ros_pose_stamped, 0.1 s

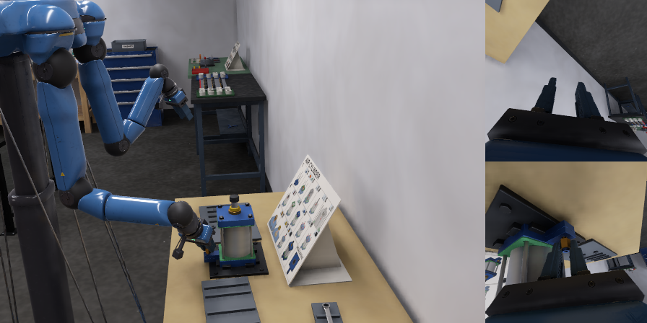R 460 -171 59, 31 56 -77, -88 48 0, 18. L 382 467 335, 39 34 -86, -64 77 0, 37. Base. Camera 504 -1656 843, 5 95 -32, 100 -6 -3
right_pose: {position: {x: 0.4596, y: -0.1714, z: 0.0589}, orientation: {x: -0.479, y: 0.809, z: 0.173, w: 0.294}}
right_gripper: {position: 0.0180}
left_pose: {position: {x: 0.3818, y: 0.4672, z: 0.3348}, orientation: {x: -0.329, y: 0.905, z: 0.094, w: 0.252}}
left_gripper: {position: 0.0367}
base: {forward: 0.0000, left: 0.0000, turn_left: 0.000}

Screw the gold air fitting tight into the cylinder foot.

right_pose: {position: {x: 0.4603, y: -0.1706, z: 0.0576}, orientation: {x: -0.479, y: 0.809, z: 0.173, w: 0.295}}
right_gripper: {position: 0.0139}
left_pose: {position: {x: 0.3822, y: 0.4679, z: 0.3342}, orientation: {x: -0.329, y: 0.905, z: 0.094, w: 0.251}}
